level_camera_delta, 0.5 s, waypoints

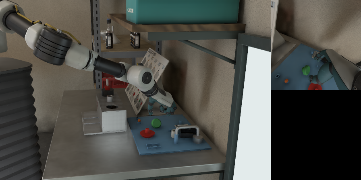R 99 426 1098, -10 92 37, 98 3 19, 57, tips 15 11 124, 24 84 126, 6 83 126, -10 40 66, -21 39 60. Base. Camera 517, 0 29 96, 100 0 0

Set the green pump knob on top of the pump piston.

R496518497555498508499t500499500i500498500m500499500r500500500l500500499 B500500500
